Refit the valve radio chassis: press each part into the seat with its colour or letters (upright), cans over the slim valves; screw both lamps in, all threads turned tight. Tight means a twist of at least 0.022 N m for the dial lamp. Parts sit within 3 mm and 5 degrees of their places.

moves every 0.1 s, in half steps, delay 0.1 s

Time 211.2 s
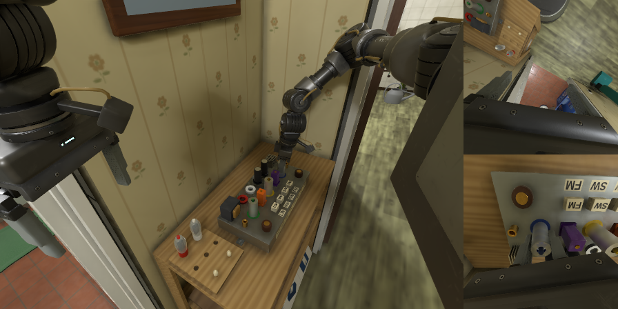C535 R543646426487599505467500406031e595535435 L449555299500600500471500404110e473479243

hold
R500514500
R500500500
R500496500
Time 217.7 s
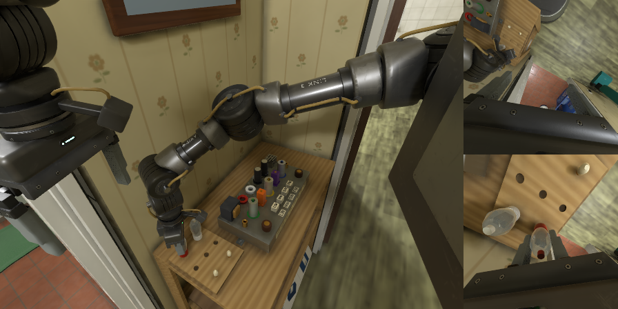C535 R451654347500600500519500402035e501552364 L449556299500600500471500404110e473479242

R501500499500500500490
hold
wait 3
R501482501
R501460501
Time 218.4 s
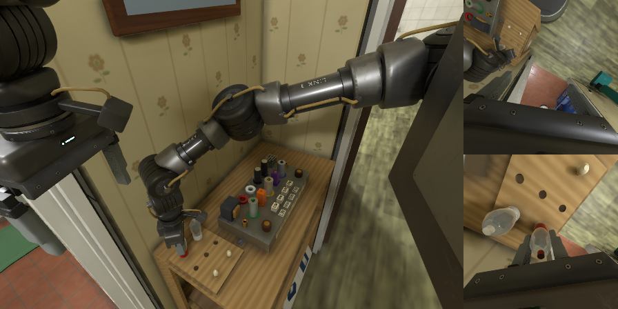C535 R452654347500600500519500402035e501552364 L449556299500600500471500404110e473479242

R503430503500496500500
R508408506500494500500
R518396517500492500500
R528396526499492499500e516420566
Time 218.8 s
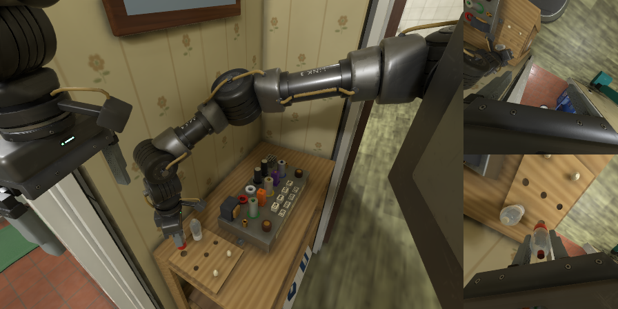C535 R452641348499600500521500402035e501543372 L449556299500600500471500404110e473479242

R546408539499492499500
R560422551501492499500e538432581
R573446563501490499500e548440586
R580464571499492499500e559452587
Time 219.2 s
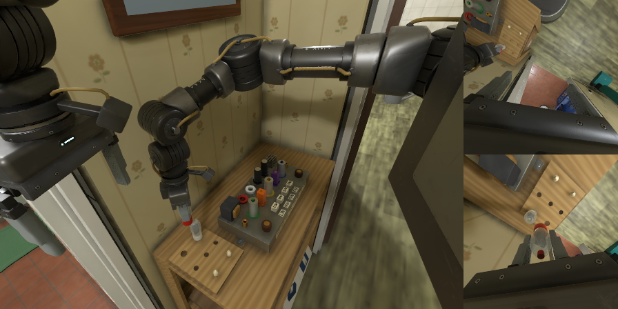C535 R461622356499600500527501404035e507528388 L449556299500600500471500404110e473479242

R585478574499492499500
R587488575499492499500
R587492575499492499500
R587498575500492497500
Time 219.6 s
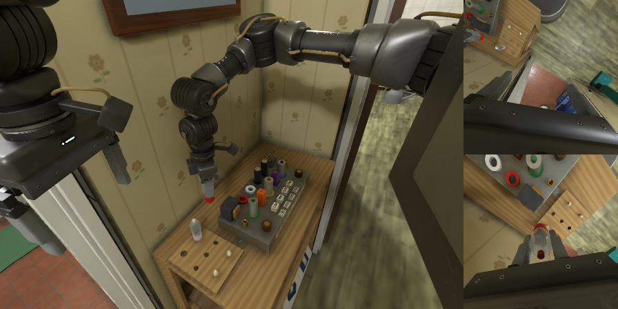C535 R478616371499600500533500406035e520521406 L449556299500600500471500404110e473479242

R583514571501492499500
R579534567500492500500
R562558554500492500500
R545574541500492500500
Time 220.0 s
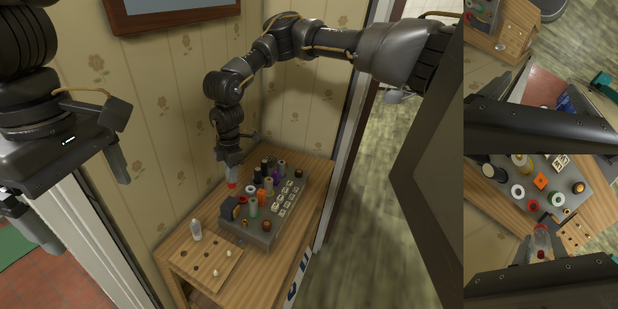C535 R495619386500600500538500408035e538523420 L449556299500600500471500404110e473479242

R527578524501494499500
R512568511501494499500
R503546503
R500528500
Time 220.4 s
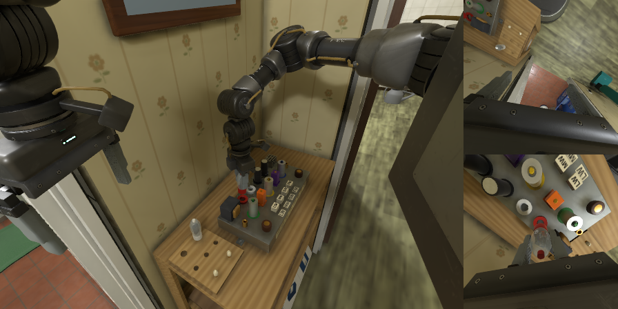C535 R502634392500600500543500410035e542532423 L449556300500600500471500404110e473479242

R501512499
R501504499
hold
hold
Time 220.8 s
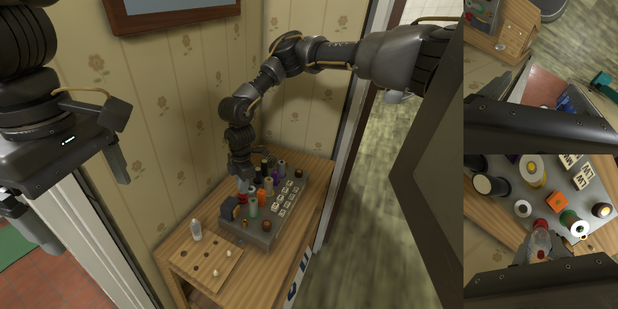C535 R502638392500600500544500410035e542535422 L449556299500600500471500404110e473479242

R499504499
R499510499
R499510499499498501500
R500510500
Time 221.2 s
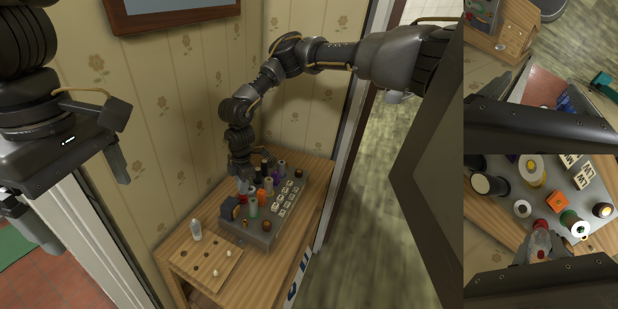C535 R502639392500600500544500410035e542536422 L449556299500600500471500404110e473479242

R501512501
R500520500
R500530500
R500538500
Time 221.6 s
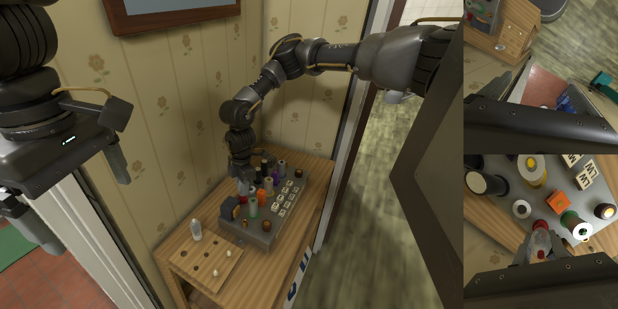C535 R502641392500600499544500410035e542537422 L449555299500600500471500404110e473479242

R500534500
hold
hold
hold
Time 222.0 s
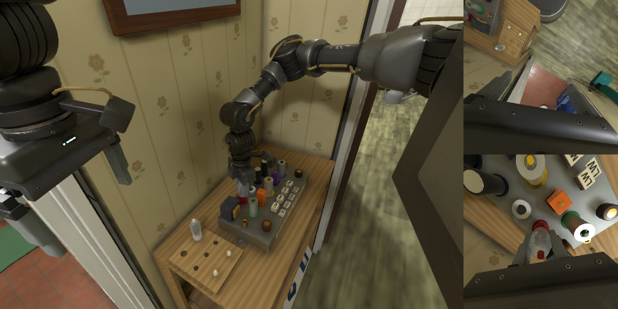C535 R502642392499600500544500410035e542538422 L450555299500600500471500404110e473479243

R500514500
R500500500
R500496500
hold
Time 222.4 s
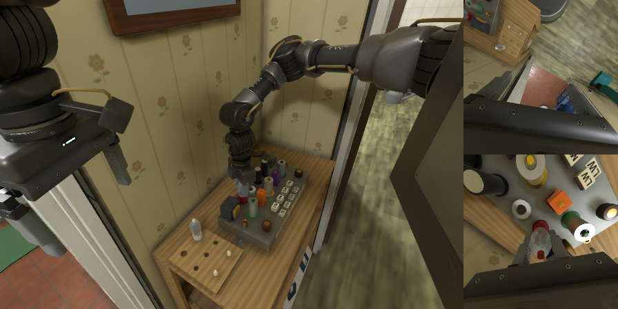C535 R502642392499600500544500410035e542538422 L449556299500600500471500404110e473479242

hold
hold
R500496500501500501510
R500496500500500500508
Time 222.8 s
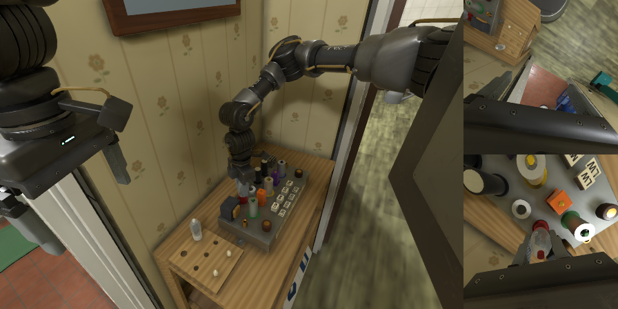C535 R502642392500600499544500410035e542538422 L449555299500600500471500404110e473479242

R500498500
Re492490497
R501500499
hold
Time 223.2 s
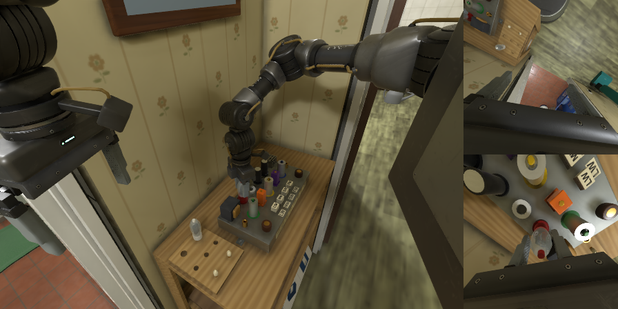C535 R502642392500600499544500410043e542537422 L449555299500600500471500404110e473479242

hold
hold
hold
hold
R500476500
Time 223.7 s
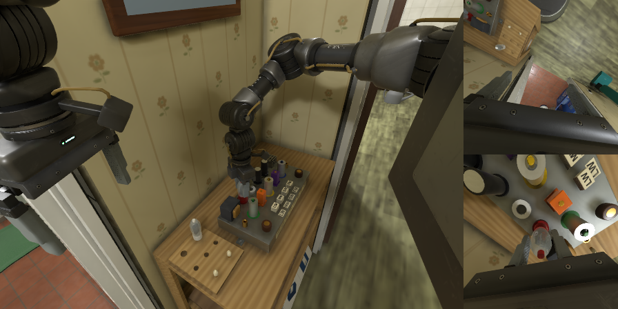C535 R502642392500600499544500410043e541536422 L449555299500600500471500404110e473479242

R500450500
R499426499500502500500
R495418494500504500506
R474434480501506499500
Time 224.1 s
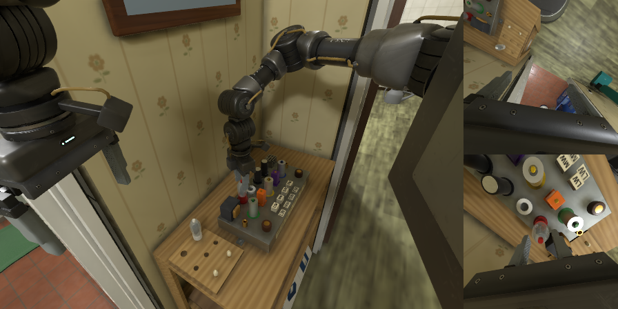C535 R501631392499600499543500410043e543531423 L449556299500600500471500404110e473479243

R451462463501510499500
R428492447501512499500
R413510436500514500500
R409524431500516500500e410516427
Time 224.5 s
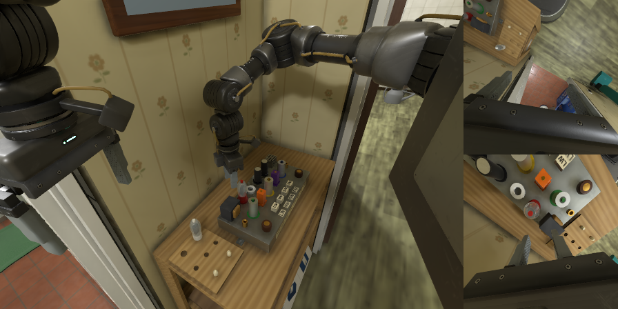C535 R493624385500600500538500407043e535527418 L449555299500600500471500404110e473479243

R410528433500516500500
R414530437500516500500
R420530440500516500500
R433530450501512501500
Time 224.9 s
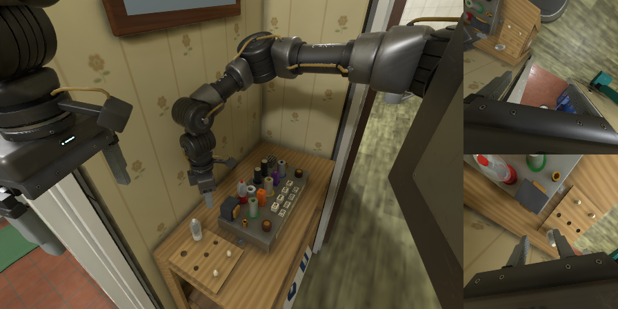C535 R474629372501600500527500404049e517531402 L449556299500600500471500404110e473479243

R447528462501510501500
R466524474
R481516485499504501500
R493510495
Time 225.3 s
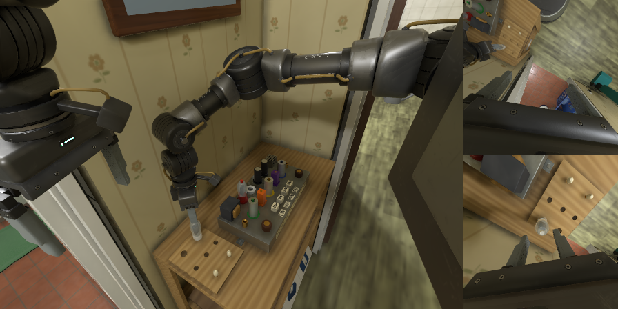C535 R462635362501600500520500402049e509537389 L449556299500600500471500404110e473479243

hold
hold
hold
R501528499
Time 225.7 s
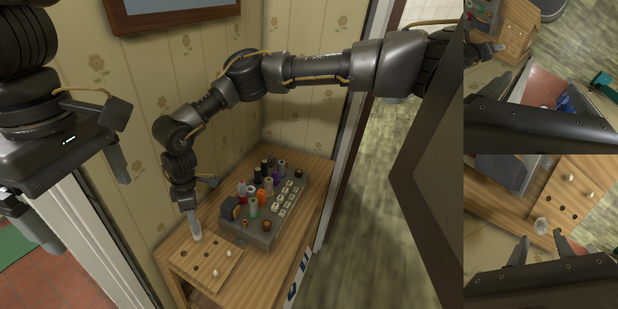C535 R461636362500600500519500402049e508538388 L449555300500600500471500404110e473479243

R501556499
R503570500
R500564500501500501500
R501550499
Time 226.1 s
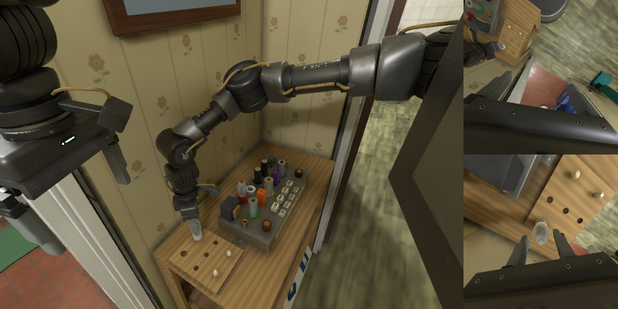C535 R462645362500600500519500402049e508545386 L449555299500600500471500404110e473479242

R501532499e496516487
R500516500
R500508500
hold
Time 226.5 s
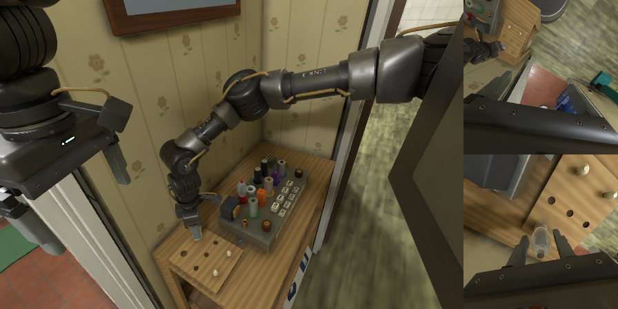C535 R461653362500600500519500402049e508549383 L449556299500600500471500404110e473479243

hold
R500500500500500500460
R500500500500500500460
R501500499500500500460
R501498499500500500465
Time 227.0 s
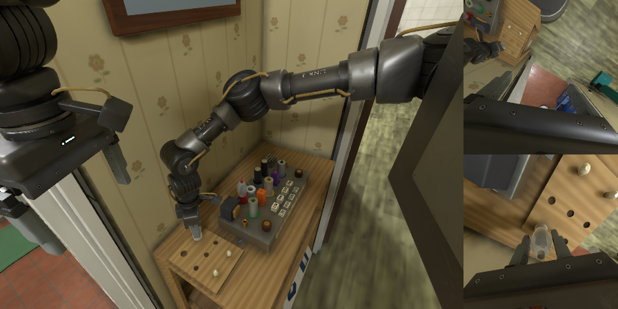C535 R461654362500600500519500402035e508549383 L449556299500600500471500404110e473479243

hold
hold
R500500500
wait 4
R500484500
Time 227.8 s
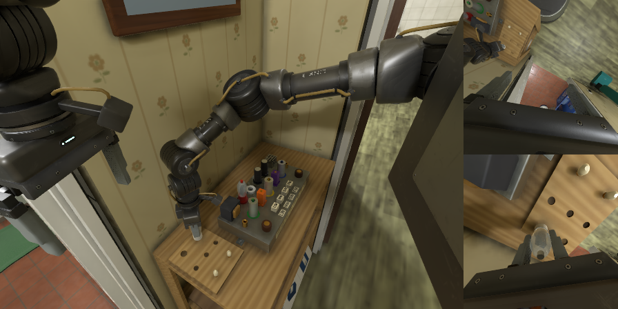C535 R462654362500600500519500402035e508549383 L449556299500600500471500404110e473479243

R500462500
R503432503
R508406506
R521394514
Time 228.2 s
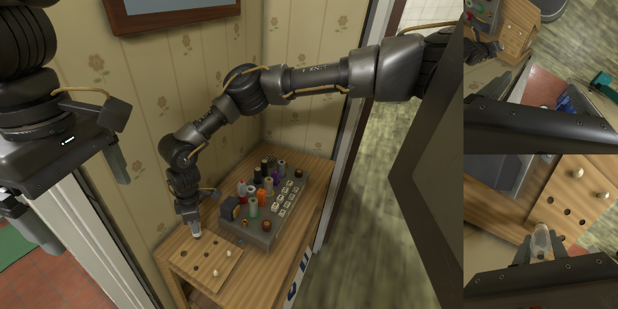C535 R462646362500600500519501402035e508545386 L449556299500600500471500404110e473479243

R534396520e524428554
R551406532e538428563
R567418542
R582440553
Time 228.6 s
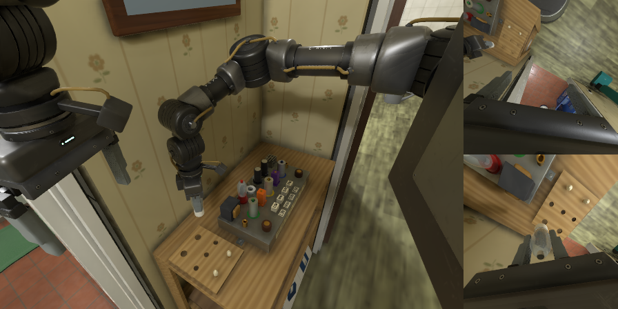C535 R466628365499600501519501402035e513530398 L449556299500600500471500404110e473479242

R590460559
R594476563
R594482566e586466568
R593482567e589464560
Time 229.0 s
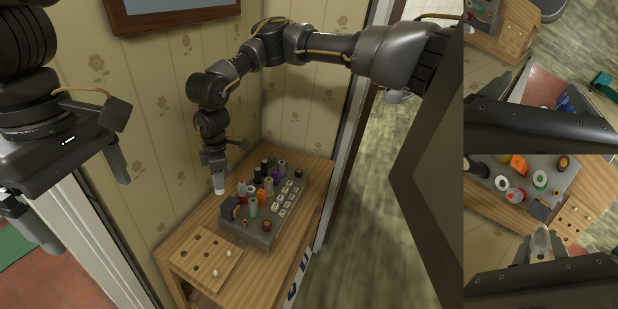C535 R486616378499600500519501402035e529524414 L449556299500600500471500404110e473479242

R587478570e593474556
R574480573e594488550
R557486572
R542520562
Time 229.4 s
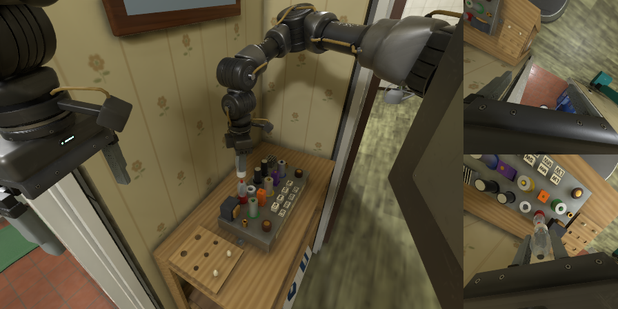C535 R503611393499600500519500402035e548518426 L449555299500600500471500404110e473479242

R524552548
R514582530
R508594517
R504586507
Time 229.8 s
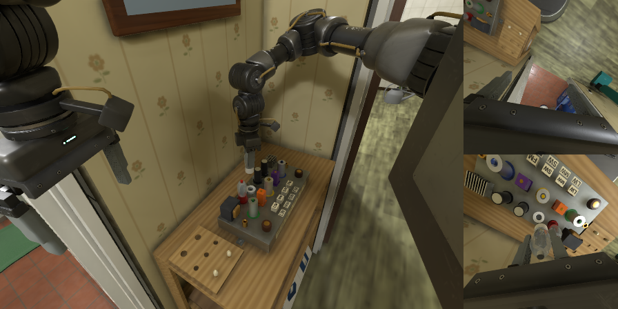C535 R509618403500600500519500402035e556524430 L449555300500600500471500404110e473479242

R503570503
R500548500
R500530500
R499514499
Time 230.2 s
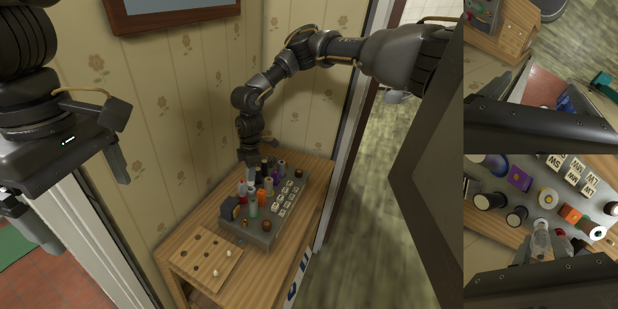C535 R510636405500600500519500402035e554533429 L449556300500600500471500404110e473479242

hold
hold
hold
hold
hold
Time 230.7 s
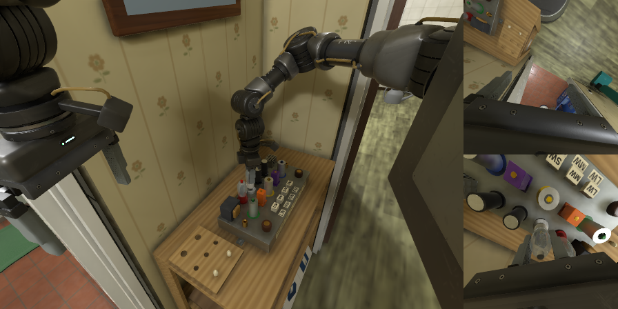C535 R510638404500600500519500402035e554534428 L449556299500600500471500404110e473479243

R500504500
R500510500
R501512499
R501510499
R500512500
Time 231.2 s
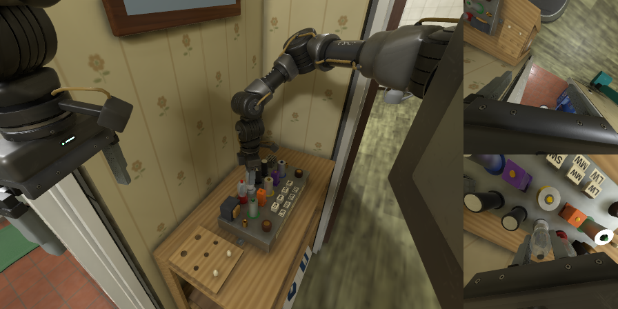C535 R510640404500600500519500402035e554535428 L449556299500600500471500404110e473479243

R500520500
R501532499
R501538499
R501532499
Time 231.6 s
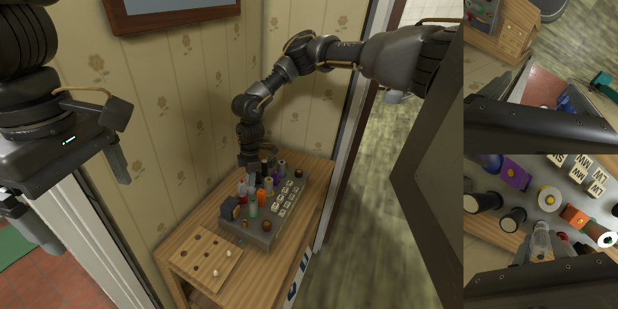C535 R510642405500600501519501402035e553536428 L449555299500600500471500404110e473479243

R501532499
hold
hold
R501514499
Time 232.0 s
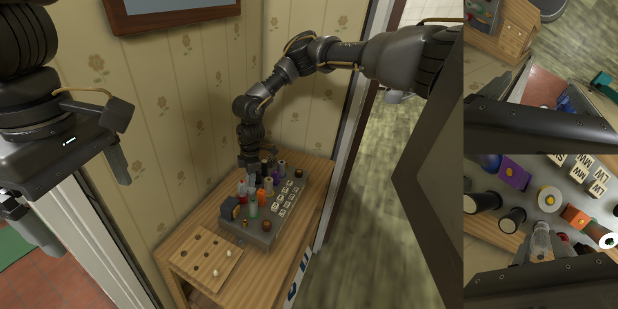C535 R510642405499600501519501402035e553537428 L450555299500600500471500404110e473479243

R501500499
R501496499
hold
hold
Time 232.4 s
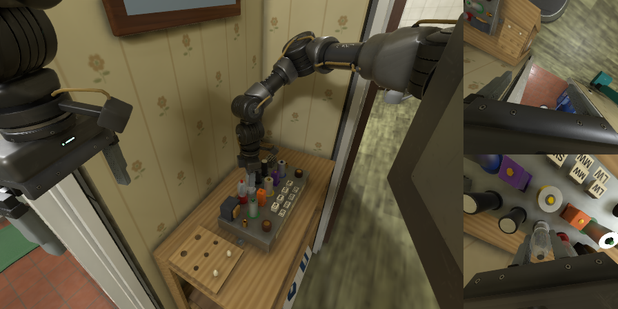C535 R510642405500600500519500402035e554536428 L449556300500600500471500404110e473479242

hold
R501496499500500500510
R501496499499500499508
hold
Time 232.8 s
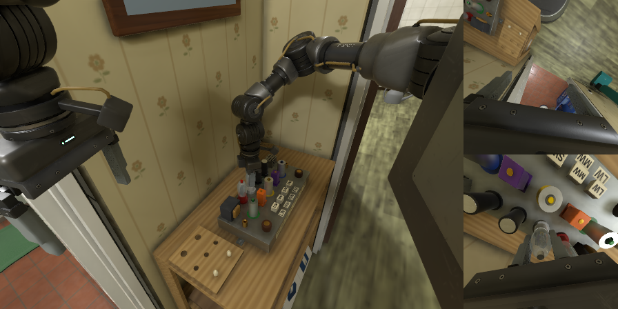C535 R510642405500600501519501402035e554536428 L449555299500600500471500404110e473479242

R501498499
hold
hold
hold
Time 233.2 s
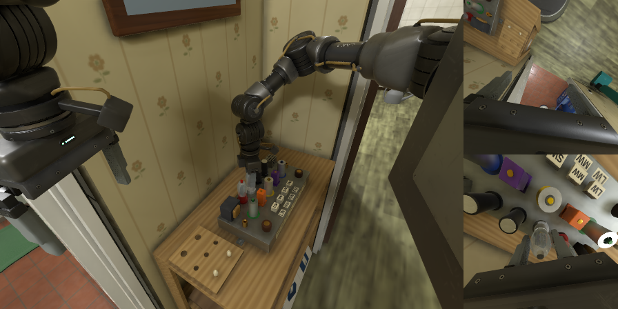C535 R510642404500600500519500402043e554536428 L449555299500600500471500404110e473479243

R500476500
R499448499e508468506
R499424499501496501500e514450509
R499420493500486500500
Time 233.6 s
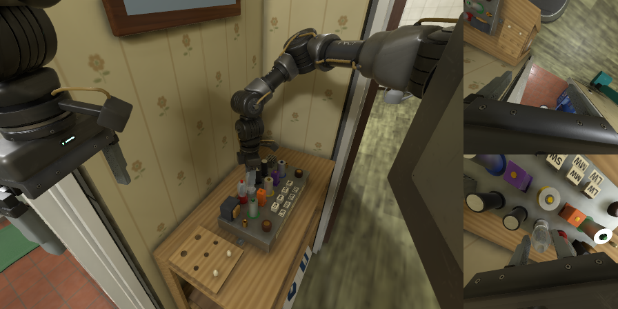C535 R510637405500600500519500402043e555533429 L449556300500600500471500404110e473479243

R490436474500466500500
R480460454500448500484
R471484435501434499500
R466500426500428497500
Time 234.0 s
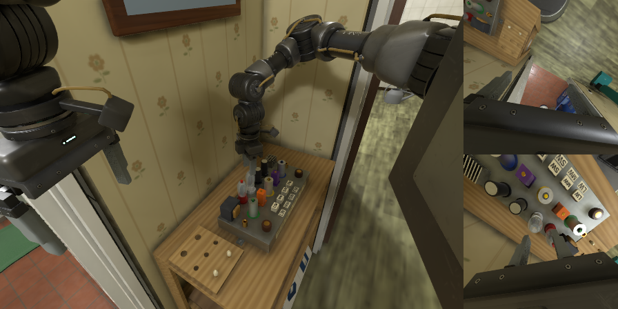C535 R509624401499600500535500406043e553526429 L449555299500600500471500404110e473479243

R465510422499426499500
R467514422500426500500e427502458
R469516423500428500500e430502455 Le499498499
R469516423500428500500e432506451 Le499500499
